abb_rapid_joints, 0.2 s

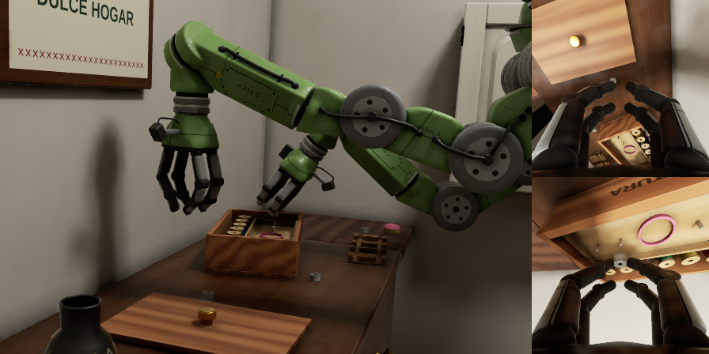R joints -11 2 37 92 131 120 59, 613 -131 110, 57 -3 -82, 5 100 -1, 16, tips 18 -16 147, 18 16 147, -18 13 145, -18 -15 145. L joints 5 36 59 18 119 150 -84, 639 247 169, 0 0 -100, 96 -29 0, 13, tips 18 14 146, 18 -15 146, -18 -15 146, -18 14 147. Torso joints 837. Base. Camera 213 1164 359, 30 -94 -14, -95 -31 5
T_ROB_R: MoveAbsJ [-10.7,2.3,36.7,92.4,131.2,119.9,59.2], vmax, fine, tool0;
T_ROB_R: g_MoveTo 16.1;
T_ROB_R: Set_thumb [18.2,-15.7,146.9];
T_ROB_R: Set_index [18.4,16.5,146.6];
T_ROB_R: Set_middle [-18.4,13.4,145.4];
T_ROB_R: Set_ring [-18.4,-14.7,145.3];
T_ROB_L: MoveAbsJ [5.1,36.2,59.1,18.2,118.7,149.6,-83.6], vmax, fine, tool0;
T_ROB_L: g_MoveTo 12.8;
T_ROB_L: Set_thumb [18.4,14.3,146.4];
T_ROB_L: Set_index [18.4,-14.5,146.2];
T_ROB_L: Set_middle [-18.4,-14.7,146.3];
T_ROB_L: Set_ring [-18.4,14.3,146.7];
Set_torso [837.2];
Set_base [0.0,0.0,0.0];

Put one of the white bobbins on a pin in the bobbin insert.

T_ROB_R: MoveAbsJ [-11.1,1.9,35.7,92.7,132.1,118.4,60.4], vmax, fine, tool0;
T_ROB_R: g_MoveTo 1.3;
T_ROB_R: Set_thumb [18.2,-12.5,145.9];
T_ROB_R: Set_index [18.4,12.3,145.2];
T_ROB_R: Set_middle [-18.4,14.0,145.4];
T_ROB_R: Set_ring [-18.4,-15.2,145.2];
T_ROB_L: MoveAbsJ [5.1,36.1,59.2,18.3,118.7,149.6,-83.6], vmax, fine, tool0;
T_ROB_L: g_MoveTo 12.4;
T_ROB_L: Set_thumb [18.4,13.6,146.3];
T_ROB_L: Set_index [18.4,-14.6,146.2];
T_ROB_L: Set_middle [-18.4,-14.8,146.3];
T_ROB_L: Set_ring [-18.4,14.3,146.6];
Set_base [0.0,0.1,0.0];
